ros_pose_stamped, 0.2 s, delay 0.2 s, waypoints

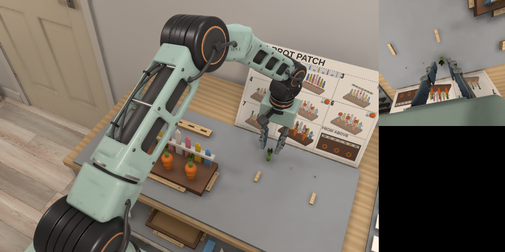R 610 -150 90, -1 0 -100, 1 100 0, 33. Base. Camera -93 -262 912, 59 33 -73, 46 -89 -3
pose: {position: {x: 0.6095, y: -0.1495, z: 0.0904}, orientation: {x: -0.006, y: -1.000, z: 0.000, w: 0.004}}
gripper: {position: 0.0332}
base: {forward: 0.0000, left: 0.0000, turn_left: 0.000}

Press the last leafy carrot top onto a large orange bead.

pose: {position: {x: 0.6100, y: -0.1493, z: 0.0768}, orientation: {x: -0.002, y: -1.000, z: -0.007, w: 0.003}}
base: {forward: 0.0000, left: -0.0007, turn_left: 0.000}
